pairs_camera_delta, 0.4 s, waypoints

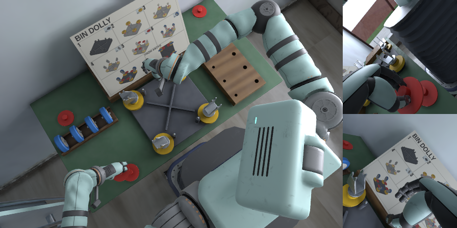R -68 -143 939, -2 26 97, -73 -67 16, 36, tips 13 16 104, 20 64 105, 6 65 105. L -194 214 958, -1 27 96, -82 55 -16, 15, tips 13 -26 104, 20 -53 105, 5 -53 105. Base. Camera 1089, 0 -26 -96

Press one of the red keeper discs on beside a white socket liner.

R: position x=+121 y=-41 z=+14 rotation rx=-0.2 ry=-3.4 rz=-14.6 grip=-1 thumb thumb_x=+0 thumb_y=-1 thumb_z=+0 index index_x=+0 index_y=-1 index_z=+0 middle middle_x=+0 middle_y=-1 middle_z=+0 | L: position x=+81 y=-73 z=-45 rotation rx=+0.3 ry=+7.7 rz=+25.4 grip=-14 thumb thumb_x=+2 thumb_y=-16 thumb_z=-5 index index_x=+0 index_y=+8 index_z=-3 middle middle_x=+0 middle_y=+8 middle_z=-3 | base forward=+0 left=+0 turn_left=+0.0
